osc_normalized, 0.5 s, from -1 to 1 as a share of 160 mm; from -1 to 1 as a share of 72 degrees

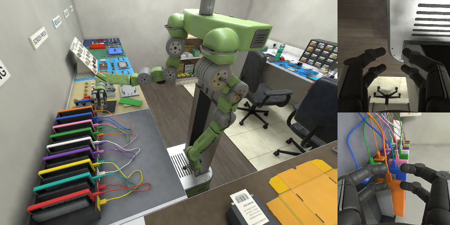R 567 -134 948, 10 97 -22, 4 22 98, 20, tips 19 -18 131, 18 18 130, -18 18 131, -18 -19 130. L 18 197 463, -27 0 -96, 0 -100 0, 30, tips 18 23 147, 18 -23 147, -18 -23 147, -18 23 147. Base. Camera 457 675 1495, -29 -72 -63, -94 35 4

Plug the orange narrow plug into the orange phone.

[-0.008, -0.035, 0.134, -0.201, 0.025, 0.000, 0.68, 0.000, 0.000, 0.000, 0.000, 0.000, 0.000, 0.000, 0.000, 0.000, 0.000, 0.000, 0.000, 0.000, 0.000, 0.000, 0.000, 0.000, 0.000, 0.52, 0.000, 0.000, 0.000, 0.000, 0.000, 0.000, 0.000, 0.000, 0.000, 0.000, 0.000, 0.000, 0.000, 0.000, 0.000]
